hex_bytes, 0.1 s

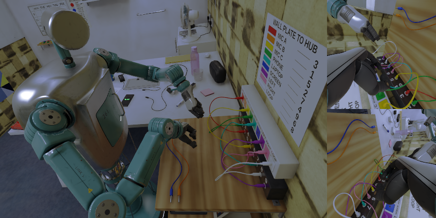R 46 594 534, 63 76 -14, 8 12 99, 8, tips 18 31 106, 18 64 108, 6 43 74. L 97 564 682, 64 76 7, 2 -11 99, 7, tips 17 -31 106, 18 -63 108, 6 -43 74. Base. Camera 778, -9 60 79, 99 15 0

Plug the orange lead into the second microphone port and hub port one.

89871B7BE8667FD85BEBD80080080080080080080080080089A8CA7EE78381171FED08008008008008008008008008007FC7FE7FF
